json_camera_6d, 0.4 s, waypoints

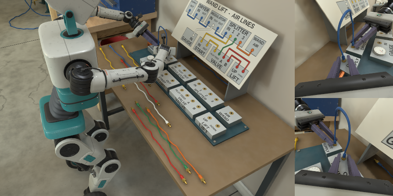R 116 -300 1719, 10 -16 98, 99 7 -9, 27. L 63 -365 1790, 75 65 11, -43 61 -67, 27. Base. Camera 1783, 0 -75 -67
{"right": {"position": [0.116, -0.300, 1.719], "rotation": [0.058, -0.985, -0.162, 0.994, 0.073, -0.087], "gripper": 0.027}, "left": {"position": [0.063, -0.365, 1.790], "rotation": [0.502, -0.455, -0.735, -0.430, 0.606, -0.669], "gripper": 0.027}, "base": [0.000, 0.000, 0.000]}

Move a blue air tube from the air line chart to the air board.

{"right": {"position": [0.094, -0.278, 1.646], "rotation": [-0.025, -1.000, -0.015, 0.997, -0.023, -0.072], "gripper": 0.030}, "left": {"position": [0.025, -0.387, 1.768], "rotation": [0.513, -0.487, -0.707, -0.354, 0.631, -0.691], "gripper": 0.100}, "base": [0.000, 0.000, 0.000]}
